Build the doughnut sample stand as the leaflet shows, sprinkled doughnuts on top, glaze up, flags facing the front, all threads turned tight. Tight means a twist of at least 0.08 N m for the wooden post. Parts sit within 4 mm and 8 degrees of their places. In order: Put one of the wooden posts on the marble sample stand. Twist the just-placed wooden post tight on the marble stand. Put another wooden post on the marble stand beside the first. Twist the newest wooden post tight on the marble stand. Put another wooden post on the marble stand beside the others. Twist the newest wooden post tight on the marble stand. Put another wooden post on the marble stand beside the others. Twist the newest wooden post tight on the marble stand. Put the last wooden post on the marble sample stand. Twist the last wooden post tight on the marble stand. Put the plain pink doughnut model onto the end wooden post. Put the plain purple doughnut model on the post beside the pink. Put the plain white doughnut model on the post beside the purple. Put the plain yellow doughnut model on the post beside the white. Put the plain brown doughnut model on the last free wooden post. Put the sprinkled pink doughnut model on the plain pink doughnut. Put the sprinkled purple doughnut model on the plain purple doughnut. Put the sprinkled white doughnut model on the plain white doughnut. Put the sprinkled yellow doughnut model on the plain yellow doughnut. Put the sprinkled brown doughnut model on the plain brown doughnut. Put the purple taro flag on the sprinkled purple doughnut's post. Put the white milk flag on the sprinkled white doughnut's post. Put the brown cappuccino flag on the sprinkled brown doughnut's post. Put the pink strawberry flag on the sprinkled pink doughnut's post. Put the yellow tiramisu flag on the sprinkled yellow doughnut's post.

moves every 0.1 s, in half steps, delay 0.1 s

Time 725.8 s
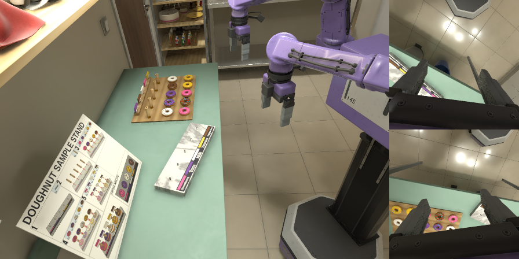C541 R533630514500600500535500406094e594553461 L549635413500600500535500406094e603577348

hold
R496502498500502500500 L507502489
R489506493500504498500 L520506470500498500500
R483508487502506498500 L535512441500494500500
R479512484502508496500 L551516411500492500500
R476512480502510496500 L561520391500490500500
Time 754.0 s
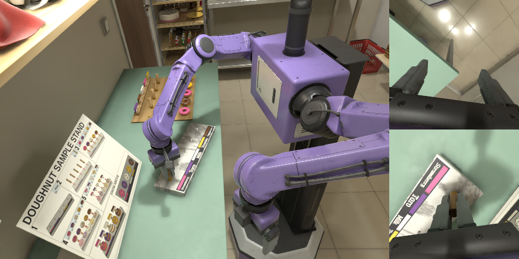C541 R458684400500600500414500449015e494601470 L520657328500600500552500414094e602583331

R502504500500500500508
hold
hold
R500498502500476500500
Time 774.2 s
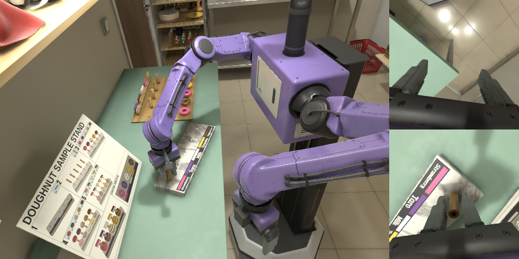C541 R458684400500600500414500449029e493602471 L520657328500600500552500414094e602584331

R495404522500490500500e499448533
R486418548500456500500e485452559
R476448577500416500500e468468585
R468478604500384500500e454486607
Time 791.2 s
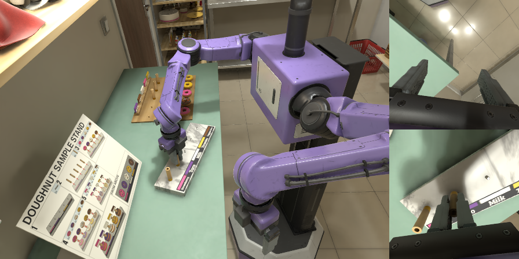C541 R464684417500600500572500569015e481614498 L520657328500600500552500414094e602584331

R500500502500654500500
R500500502500654500500e509458486
R500500502500654500500
R500500502500652500500e514456478
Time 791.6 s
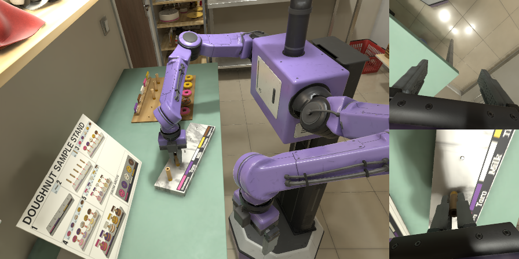C541 R464684417500600500600500492015e482607496 L520657328500600500552500414094e602584331

R500500502500652500500
R500500502500652500500e518456480
R500500502500654500500
R500500502500654500500e523456474
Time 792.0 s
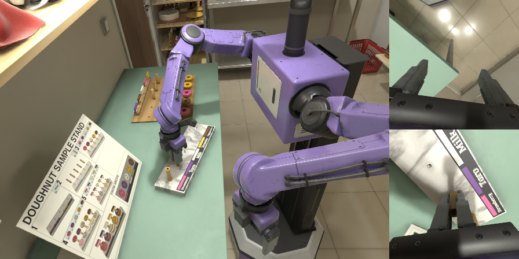C541 R464684417500600500561500421015e484599493 L520657328500600500552500414094e602584331

R502500502500654500500
R502500502500654500500e526460470
R502500500500652500500
R502500500500652500500
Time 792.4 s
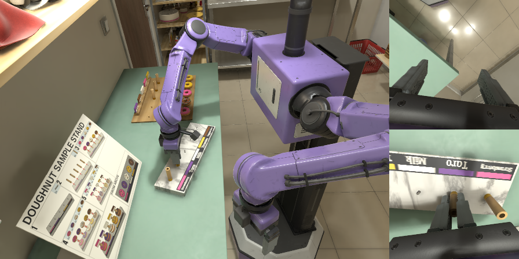C541 R464684417500600500482500402015e488592488 L520657328500600500552500414094e602584331

R500500500500628500500
R500500500500584500500
hold
hold
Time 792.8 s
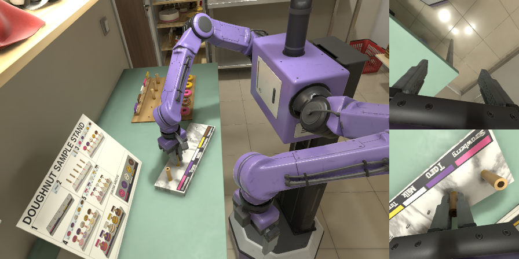C541 R464684417500600500426500433015e493587483 L520657328500600500552500414094e602584331

hold
hold
R500500500500500500510
R500500500500500500508
hold
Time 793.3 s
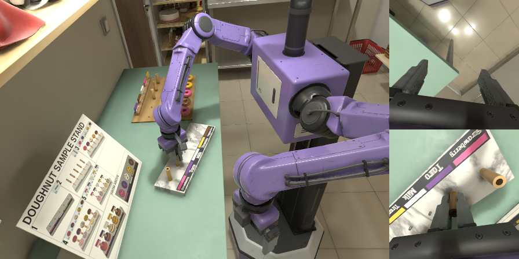C541 R464684417500600500424500435023e493586483 L520657328500600500552500414094e602584331

hold
R500500502500492500500e495504505
R500500502500454500500e485514516
R500500502500408500500
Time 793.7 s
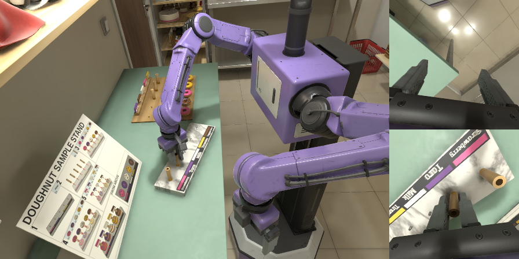C541 R464684417500600500425500434023e493586483 L520657328500600500552500414094e602584331

R500500500500372500500e468538532
R500500500500354500500
R500500500500348500500e469546534
R500500500500348500500
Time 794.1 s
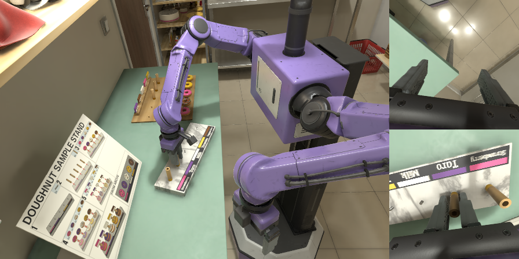C541 R464684417500600500472500404023e489591487 L520657328500600500552500414094e602584331

R500500500500348500500e474548529
R500500500500348500500
R500500500500346500500e477552526
R498500500500346500500
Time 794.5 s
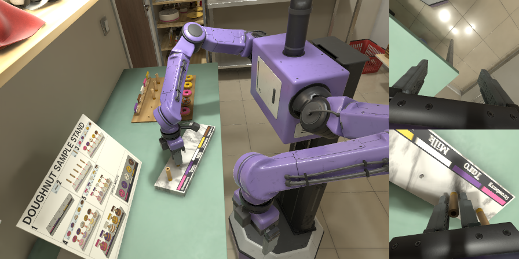C541 R464684417500600500552500415023e485598492 L520657328500600500552500414094e602584331

R498500500500346500500e483552522
R498500500500348500500
R500500500498348500500
R500500502498348500500e489546515
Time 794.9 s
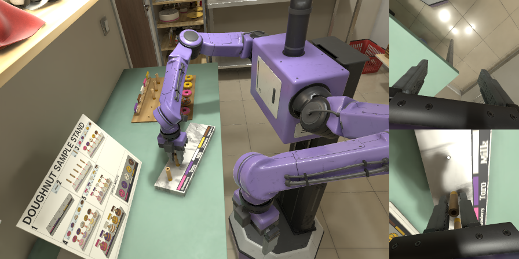C541 R464684417500600500598500482023e482606495 L520657328500600500552500414094e602584331

R500500502500346500500
R500502502500346500500e492548512
R500500500500346500500
R500500500500348500500e495548507
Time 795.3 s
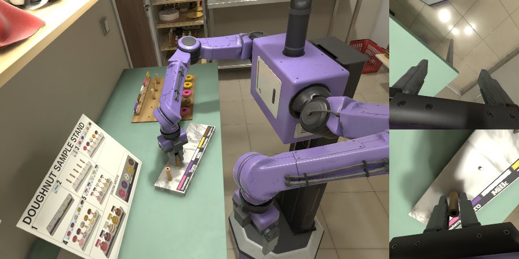C541 R464684417500600500579500561023e481613497 L520657328500600500552500414094e602584331

R500500500500348500500
R500500500498348500500e497548507 Le500500500
R500500500498348500500
R500500500498354500500e501544504
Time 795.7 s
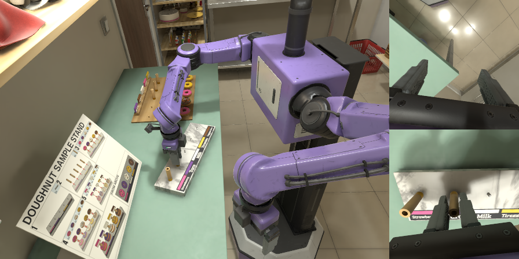C541 R464684417501600500508500600023e480619498 L520657328500600500552500414094e602584331

R500502502500392500500
hold
hold
R500500500500494500487
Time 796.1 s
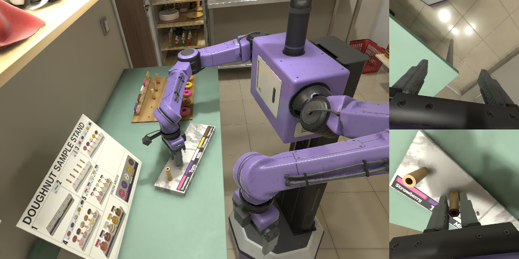C541 R464684417501600500445500584023e480625499 L520657328500600500552500414094e602583331

hold
hold
hold
R500498500500508500494
R500498500500546500500
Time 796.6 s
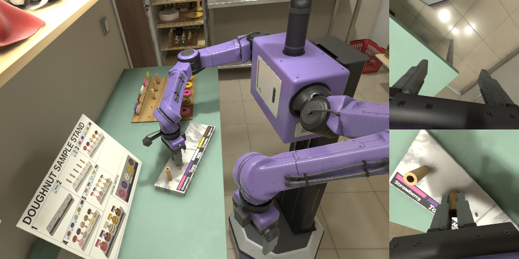C541 R464684417501600500443500582015e480625499 L520657328500600500552500414094e602583331

R500498500500592502500e498472502
R500500500500630502500
R500500500500646502500e500464498
R500500500500652500500
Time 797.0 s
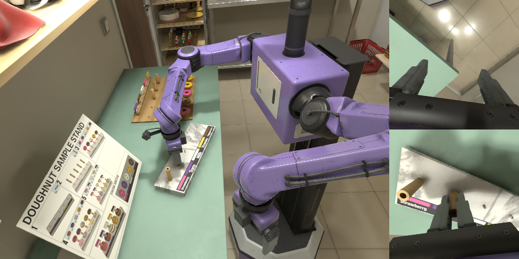C541 R464684417500600500487500599015e480622499 L520657328500600500552500414094e602584331

R500500500500652500500e503458493
R500500500500654500500e503460495
R500500500500654500500
R500500502500654500500e506456488
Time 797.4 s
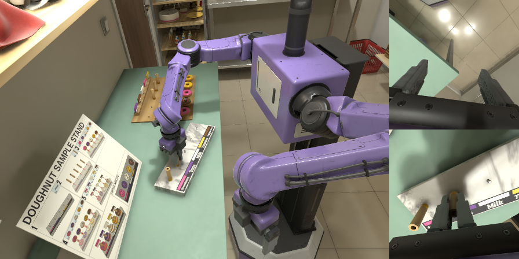C541 R464684417500600500565500576015e480615498 L520657328500600500552500414094e602584331

R500500502500654500500
R500500502502652500500e510458488
R500500502502652500500
R500500502502652500500e513458483
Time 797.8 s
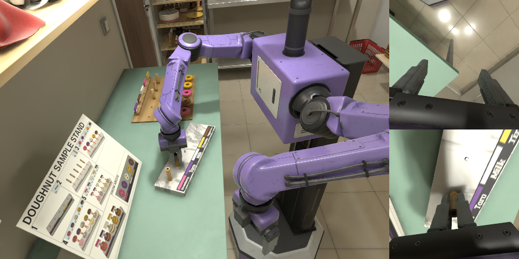C541 R464684417500600500600500503015e482608496 L520657328500600500552500414094e602584331

R500500502500654500500
R500500502500654500500e516454480
R500500502500654500500
R500500502500654500500e521454477
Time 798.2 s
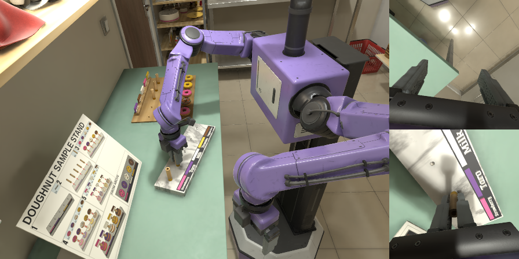C541 R464684417500600500569500428015e484601493 L520657328500600500552500414094e602584331

R502500502500654500500
R502500502500652500500e526456471
R502500502502652500500
R502500502502652500500e529462467
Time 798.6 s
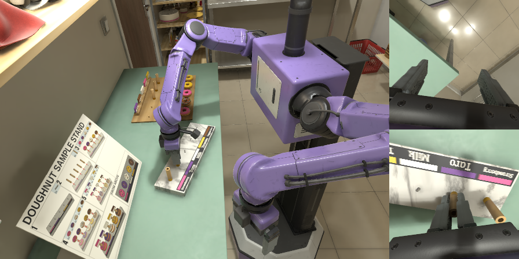C541 R464684417500600500492500400015e487594489 L520657328500600500552500414094e602584331

R500500500502646500500
R500500500500606502500
R500500500500562502500
hold
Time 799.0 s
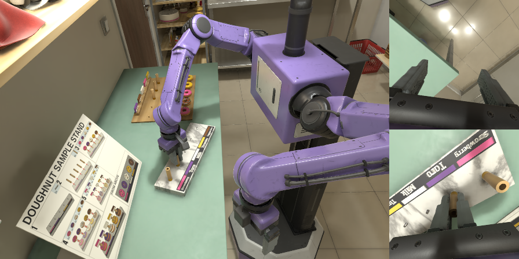C541 R464685417500600500428500431015e492588484 L520657328500600500552500414094e602584331

hold
hold
hold
R500500500500500500510
R500500500500500500508
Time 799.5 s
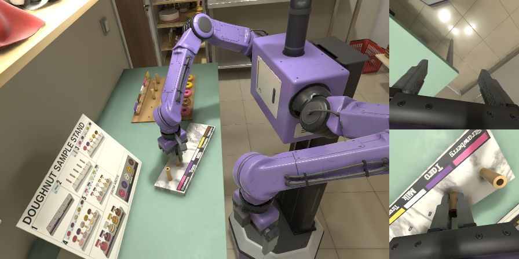C541 R464685417500600500424500435015e493587483 L520657328500600500552500414094e602584331

hold
hold
R500500502500474500500
R500500502500430500500e480520521
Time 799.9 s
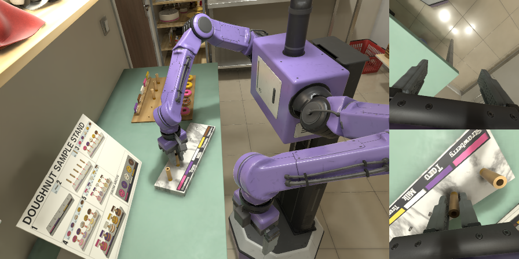C541 R464685417500600500424500435023e493587483 L520657328500600500552500414094e602584331

R500500502500386500500
R500500500500360500500e467542536
R500500500500350500500
R500500500500348500500e471546533
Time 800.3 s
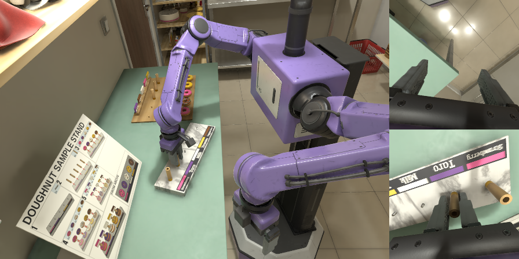C541 R464685417500600500462500407023e490590487 L520657328500600500552500414094e602584331

R500498500500348500500
R500500500500348500500e474550529
R500500500500348500500
R500500500500348500500e479552523
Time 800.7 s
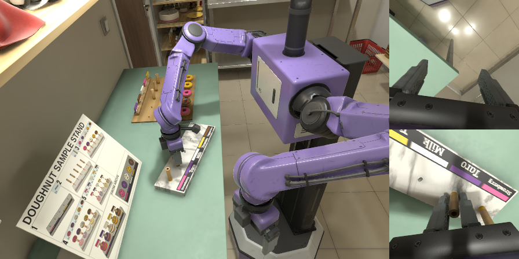C541 R464684417500600500543500410023e485597491 L520657328500600500552500414094e602584331

R498500500500346500500
R500500500500346500500e485548516
R500500500500346500500
R500500500500348500500e489550515
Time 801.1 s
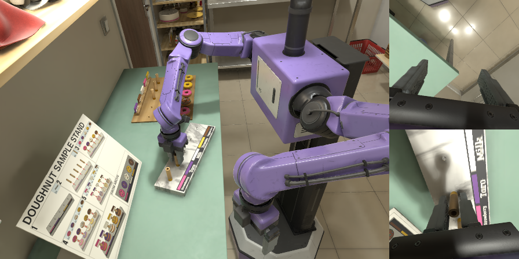C541 R464684417500600500596500472023e482605495 L520657328500600500552500414094e602584331

R500500500500348500500
R500502502500348500500e492548512
R498500502500348500500
R500500500500346500500e495544507
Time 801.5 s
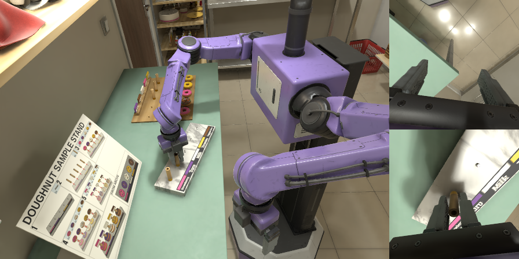C541 R464684417500600500585500552023e481612497 L520657328500600500552500414094e602584331

R500500500498346500500
R502500500498346500500e498548509
R500502500498348500500
R500500500500348500500e501546506
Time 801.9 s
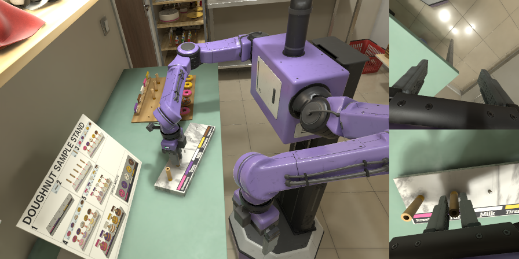C541 R464684417500600500518500598023e480619498 L520657328500600500552500414094e602584331

R500500500500372500500
R500500500500416500500
hold
hold
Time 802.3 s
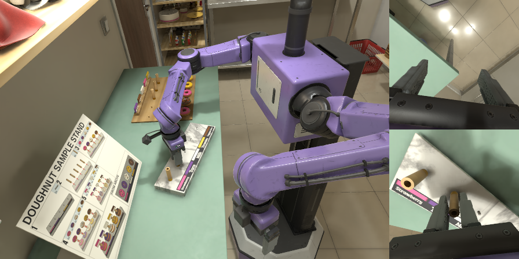C541 R464684417500600500448500585023e480625499 L520657328500600500552500414094e602584331

R500498500500498500486
hold
hold
R500500500
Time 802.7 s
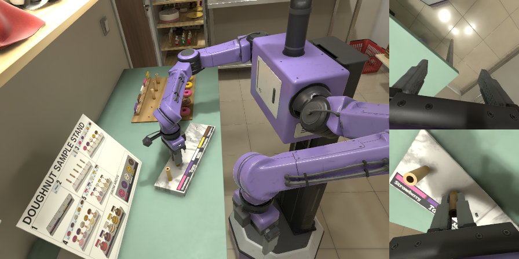C541 R464685417500600500443500582015e480625499 L520657328500600500552500414094e602584331

R500500500500524500500
R500500500500570500494e500484498
R500500500500612500500
R500500500500640500500e497464497
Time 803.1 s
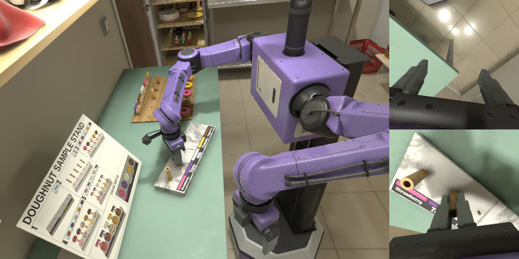C541 R464685417500600500460500591015e480624499 L520657328500600500552500414094e602584331

R500500500500650500500e500464498
R500500500502652500500
R500500500502652500500e503460495
R500500500502652500500
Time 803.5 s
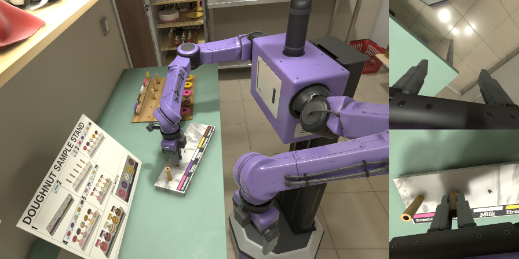C541 R464685417501600500538500593015e480619498 L520657328500600500552500414094e602584331

R500500502502654500500e506454490
R500500502502654500500e506458490
R500500502502654500500
R500500502502654500500e509456486
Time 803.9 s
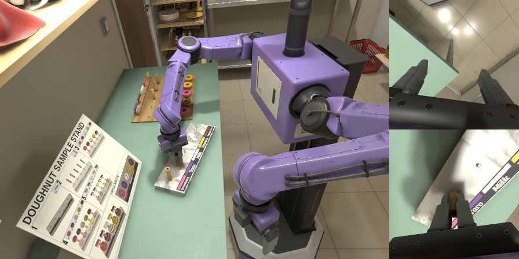C541 R464685417500600500594500534015e481612497 L520657328500600500552500414094e602584331

R500500502500654500500
R500500502500654500500e513456483
R500500502500652500500
R500500502502652500500e518456478
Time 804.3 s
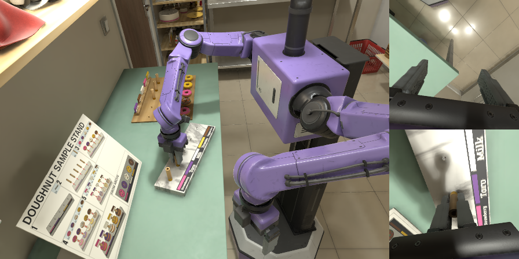C541 R464685417500600500588500452015e483604495 L520657328500600500552500414094e602584331

R500500502502652500500
R500500502502654500500e521458473
R500500502500654500500
R500500500500654500500
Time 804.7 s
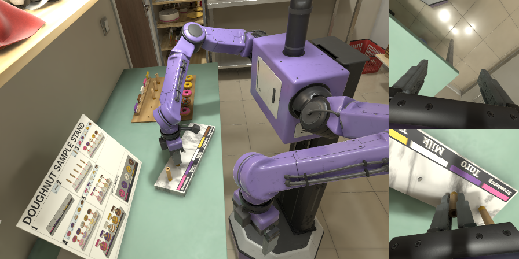C541 R464685417500600500524500403016e485597491 L520657328500600500552500414094e602584331

R500500500500652500500e530456469
R500500500500654500500
R498500500500628500500e526468471
R500500502502584500500
